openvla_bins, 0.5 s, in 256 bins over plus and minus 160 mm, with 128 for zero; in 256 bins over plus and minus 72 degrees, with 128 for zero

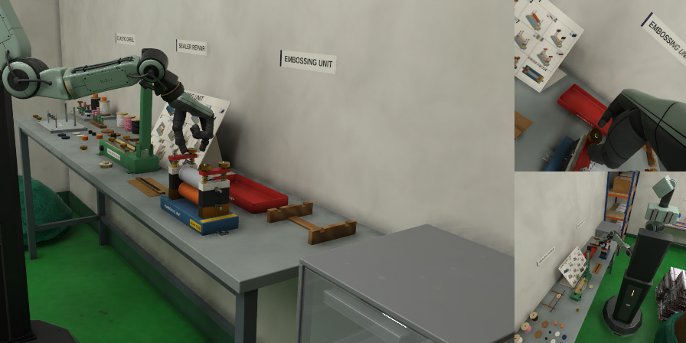R -181 -71 1572, -3 97 26, 84 -12 53, 23, tips 20 27 148, 20 85 150, 8 53 90, -13 49 80. Base. Camera 534, 3 -96 -26

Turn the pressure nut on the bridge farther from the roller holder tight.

127 128 129 128 126 127 38 128 132 128 128 124 128 128 128 128 128 128 128 128 128 128
